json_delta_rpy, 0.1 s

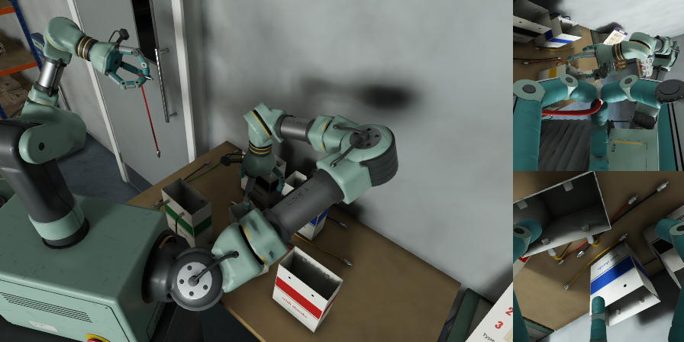R 424 -244 1121, 3 2 -100, 98 -19 3, 122, tips 0 -69 146, 60 34 146, -60 35 146. L 519 89 1370, 0 -94 -34, 9 -34 94, 7, tips 0 12 132, 10 -5 132, -10 -5 132. Base. Camera -229 -338 1801, 73 11 -68, 20 -98 6

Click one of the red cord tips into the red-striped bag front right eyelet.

{"right": {"position": {"x": -0.2, "y": -3.7, "z": 0.0}, "rotation": {"roll": -0.1, "pitch": 0.3, "yaw": 2.0}}, "left": {"grip": 0.04}}
